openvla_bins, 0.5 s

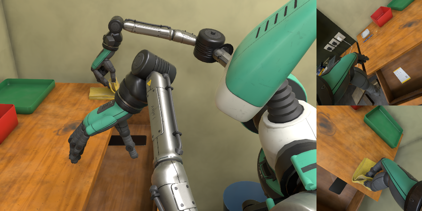R -183 -78 1182, 31 85 42, -95 28 14, 1, tips 14 30 125, 23 46 124, 6 47 126, -10 43 56, -22 42 51. L -111 100 676, 0 89 45, 100 2 -5, 96, tips 15 12 123, 21 -106 124, 4 -106 125, -13 -107 122, -28 -104 102. Camera 684, 0 -89 -46

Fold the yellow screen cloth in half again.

90 129 128 128 127 136 0 128 128 128 128 128 128 128 128 128 128 128 128 128 128 128 128 128 128 128 128 128 255 128 128 128 128 128 128 128 128 128 128 128 128 128 128 128
